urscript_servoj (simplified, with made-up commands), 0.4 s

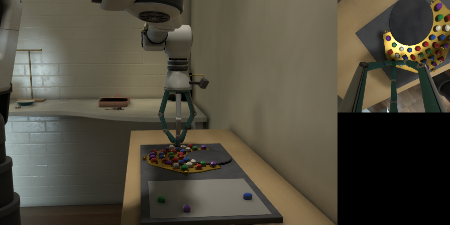R joints 88 -13 -103 88 86 -78 -115, 431 275 39, 0 0 -100, -81 -59 0, 10, tips 0 -12 199, 9 6 199, -9 5 199. Torso joints 337. Base. Camera 468 -741 301, -6 98 -17, 100 6 0
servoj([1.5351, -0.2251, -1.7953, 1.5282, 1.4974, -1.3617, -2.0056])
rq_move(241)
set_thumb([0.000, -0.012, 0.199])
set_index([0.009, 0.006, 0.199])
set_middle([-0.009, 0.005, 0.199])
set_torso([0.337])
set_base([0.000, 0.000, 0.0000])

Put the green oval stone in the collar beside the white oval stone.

servoj([1.5183, -0.2283, -1.8097, 1.5188, 1.4828, -1.3501, -2.0071])
set_thumb([0.000, -0.013, 0.199])
set_index([0.011, 0.006, 0.200])
set_middle([-0.010, 0.005, 0.200])
